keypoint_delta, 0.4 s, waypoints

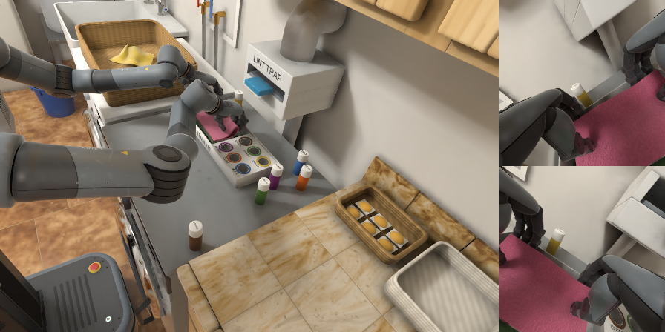R 13 619 842, 10 98 19, 83 -18 52, 31, tips 17 23 123, 26 71 125, 6 71 124, -15 70 121. L -65 615 968, 21 98 1, -83 19 -52, 39, tips 17 -18 124, 26 -75 125, 6 -72 124, -15 -73 122. Base. Camera 668, 9 69 72, 99 -13 0

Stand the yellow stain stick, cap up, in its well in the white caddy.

R500499499496501499504499503t500498500i500501499m500502500r500502500 L501499500493501497503500503t500502499i500496499m500494501r500496499 B500500499
